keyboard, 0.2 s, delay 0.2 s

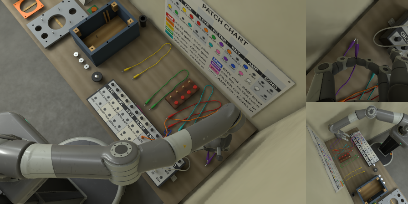R 219 1126 160, -11 96 -25, -99 -7 13, 0, tips 0 -14 158, 30 95 176, 0 6 162, -30 94 176. Base. Camera 1184, -2 95 32, 100 2 0

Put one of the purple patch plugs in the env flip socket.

> d2 r11 w17 i8 l1 middle 0 -1 0
